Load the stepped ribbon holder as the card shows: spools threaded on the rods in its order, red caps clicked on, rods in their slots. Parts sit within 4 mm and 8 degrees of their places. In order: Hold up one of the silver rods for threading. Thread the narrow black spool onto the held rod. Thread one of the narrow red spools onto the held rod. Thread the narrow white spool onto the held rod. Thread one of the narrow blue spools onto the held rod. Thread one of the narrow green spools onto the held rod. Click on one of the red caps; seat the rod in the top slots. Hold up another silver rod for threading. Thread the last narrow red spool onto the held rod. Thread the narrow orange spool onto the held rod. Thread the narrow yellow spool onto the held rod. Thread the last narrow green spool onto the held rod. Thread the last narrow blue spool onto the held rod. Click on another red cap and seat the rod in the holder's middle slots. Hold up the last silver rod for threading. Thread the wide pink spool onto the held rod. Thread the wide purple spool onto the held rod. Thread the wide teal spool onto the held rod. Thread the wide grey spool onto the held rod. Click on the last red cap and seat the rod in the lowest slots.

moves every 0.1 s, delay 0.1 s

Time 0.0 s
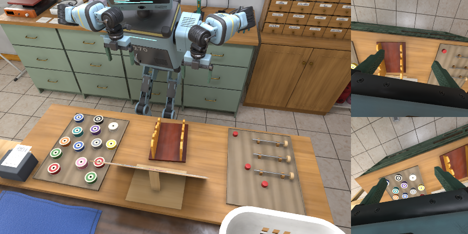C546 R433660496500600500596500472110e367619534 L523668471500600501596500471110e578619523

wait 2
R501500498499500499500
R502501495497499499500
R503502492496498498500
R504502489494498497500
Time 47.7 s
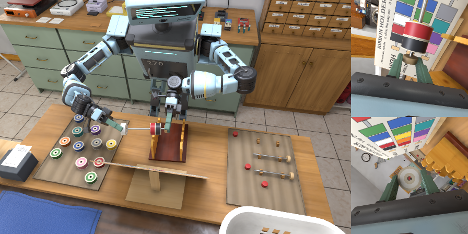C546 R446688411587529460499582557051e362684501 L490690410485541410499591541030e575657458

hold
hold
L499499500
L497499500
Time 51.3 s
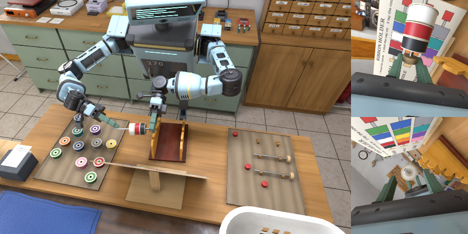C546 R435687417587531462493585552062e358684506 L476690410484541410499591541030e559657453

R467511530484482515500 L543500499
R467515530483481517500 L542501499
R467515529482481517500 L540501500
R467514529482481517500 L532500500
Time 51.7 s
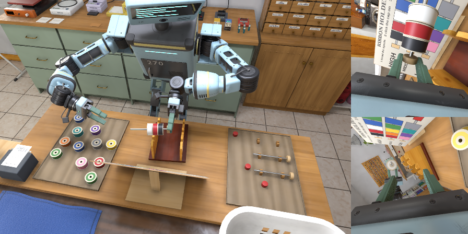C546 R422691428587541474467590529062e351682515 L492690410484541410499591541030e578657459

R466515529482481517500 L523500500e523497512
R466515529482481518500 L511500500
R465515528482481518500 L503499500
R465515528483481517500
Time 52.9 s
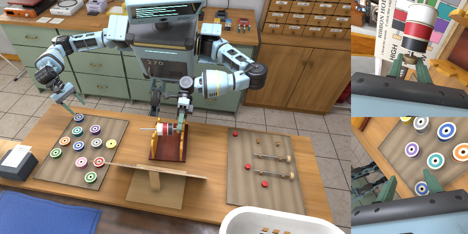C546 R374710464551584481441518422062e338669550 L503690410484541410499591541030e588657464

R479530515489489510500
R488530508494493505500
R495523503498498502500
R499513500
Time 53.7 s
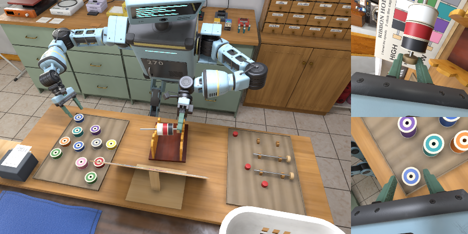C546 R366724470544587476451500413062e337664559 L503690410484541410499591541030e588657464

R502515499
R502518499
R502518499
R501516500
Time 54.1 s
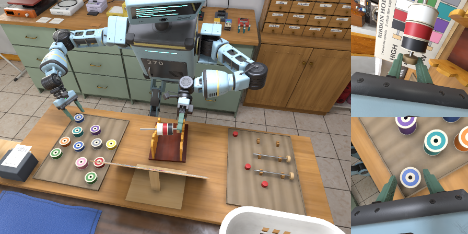C546 R367730469544586475451500413062e337665558 L503690410484541410499591541030e588657464

R500513500
R500507500
hold
hold
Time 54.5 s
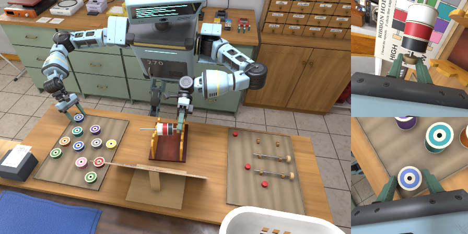C546 R367735469544586475451500413062e338667557 L503690410484541410499591541030e588657464

R500500500500500500460
R500500500500500500460
R500500500500500500460
R500500500500500500490
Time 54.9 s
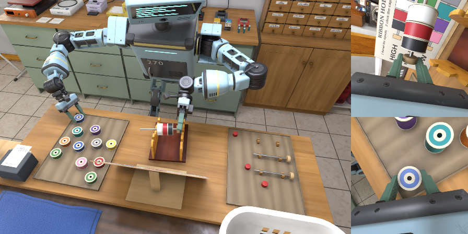C546 R367735469544586475451500413050e338667557 L503690410484541410499591541030e588657464

R500500500500500500490
R500500500500500500490
hold
hold
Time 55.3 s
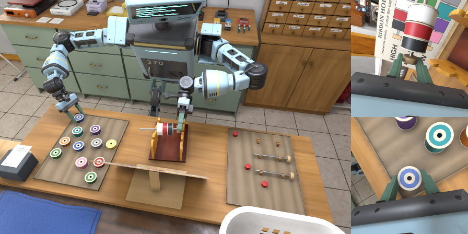C546 R367735469544586475451500413050e338667557 L503690410484541410499591541030e588657464

hold
hold
R500488500
R502477498501501499500
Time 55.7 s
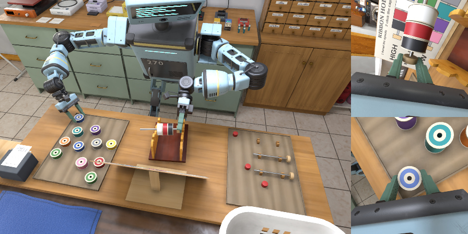C546 R367734469544586476451500413050e338667557 L503690410484541410499591541030e588657464

R510469493505505496500
R520468486510509491500
R528474479514513487500
R533481475516517484500e504518466
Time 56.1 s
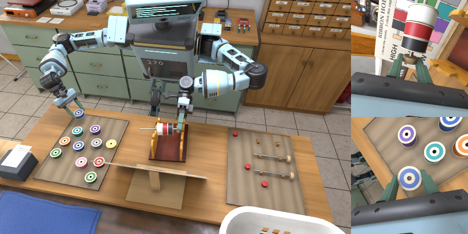C546 R373721465549585480443514419050e338668554 L503690410484541410499591541030e588657464

R535484473517518483500e506516464
R535483473517518483500e508516464
R536483473517518483500e509513467
R535484472517518484500
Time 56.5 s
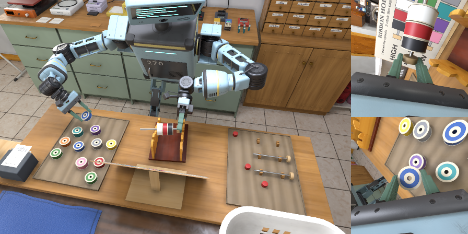C546 R388714453564575487432548444050e341676539 L503690410484541410499591541030e588657464

R535483472517518484500
R535483472517518483500
R534483471517518483500
R534483471517518483500
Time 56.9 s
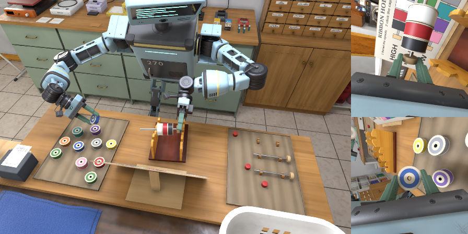C546 R404706441578562486437575479050e345680526 L503690410484541410499591541030e588657464

R534483471517519484500
R533483471518519484500
R533483470518518483500
R533482470517518483500 L499500500
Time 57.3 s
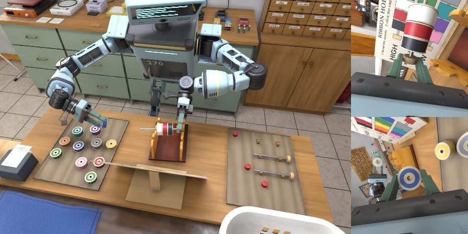C546 R419699429586547479456588517050e351683516 L503690410484541410499591541030e588657464

R532482470517518483500 L491500500
R532483470516518484500 L483499501
R533486473515516486500 L479499501
R534488478512514488500e511495484 L478499501
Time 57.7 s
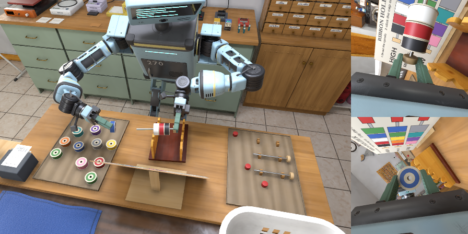C546 R434691416588533466486587548050e358685507 L498690410484541410499591541030e584657462

R530493487507509493500 L481500501
R523497495503503497500 L484500500
R512500500 L491500500
L497499500
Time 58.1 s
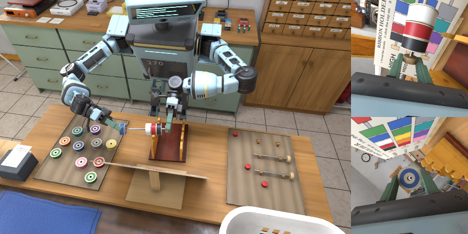C546 R446689411587529461499582558050e362684502 L490690410484541410499591541030e576657458

hold
R500500500
hold
L499500501
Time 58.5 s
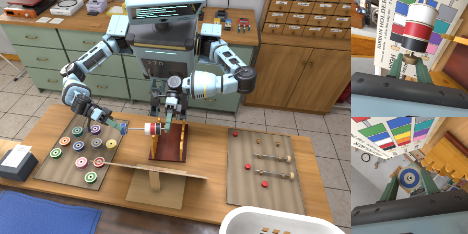C546 R446689411587529460499582558050e362684501 L490690410484541410499591541030e575657458

L497499502
L496499501
L495500500e495498498
L495500500e494497498
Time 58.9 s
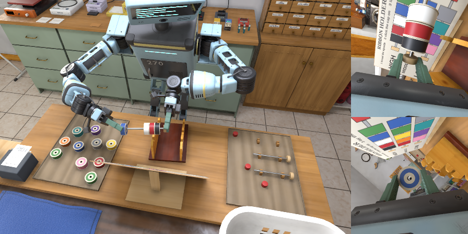C546 R446689411587529460499582558050e362684501 L489690410484541410499591541030e574657457

L495500500
L495499500
L495500500
hold
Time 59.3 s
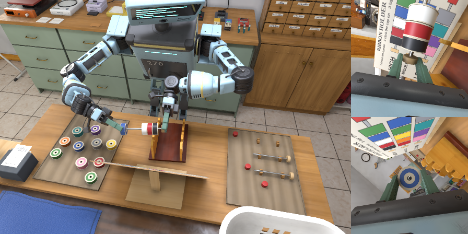C546 R446688411587529460499582558050e362684501 L486690410484541410499591541030e572657456

hold
L500499501
hold
hold
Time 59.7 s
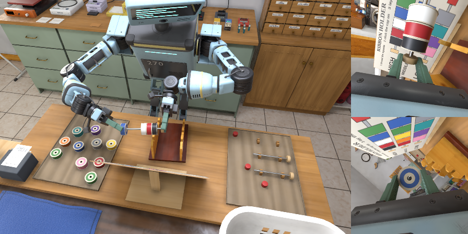C546 R446689411587529460499582558050e362684501 L486690411484541410499591541030e571657456

hold
L490500500
L480500500
L474500500
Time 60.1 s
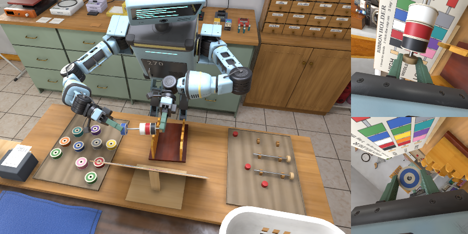C546 R446689411587529460499582558050e362684501 L483690410484541410499591541030e569657456

L472499500
L475499500
L482500500
L491500500
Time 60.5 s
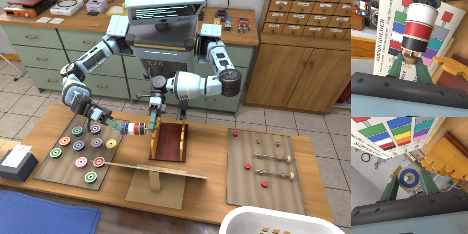C546 R446689411587529460499582558050e362684501 L472690410485541410499591541030e558658453

hold
hold
R500500500500500500512
hold
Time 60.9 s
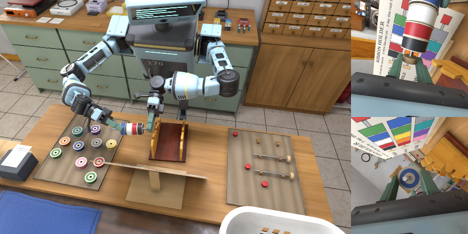C546 R446689411587529460499582558050e362684501 L471690410484541410499591541030e556658453

hold
hold
hold
hold
